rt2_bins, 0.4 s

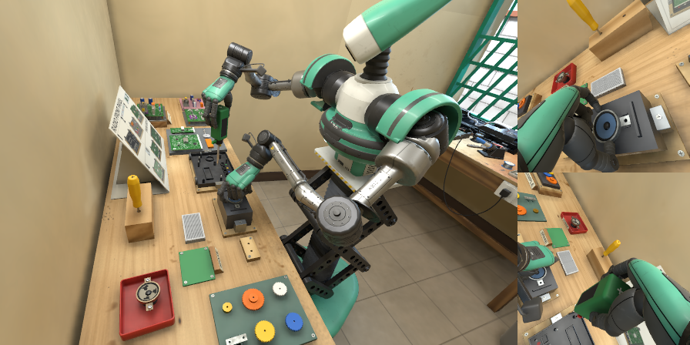R 449 -163 285, 0 0 -100, 82 57 0, 36, tips 16 19 124, 23 70 125, 7 70 125, -10 43 56, -22 42 51. L 420 -14 76, -1 5 -100, -96 -27 0, 33, tips 16 -14 109, 16 -81 114, 6 -45 63, -10 -43 56, -22 -42 51. Base. Camera 634 612 630, -34 -76 -55, -93 34 12

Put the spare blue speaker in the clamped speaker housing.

0 128 128 128 128 128 128 200 128 128 128 128 128 128 128 128 128 128 128 128 128 128 128 128 128 128 128 128 128 144 128 130 132 128 124 130 128 129 135 128 130 133 128 129 131 128 128 128
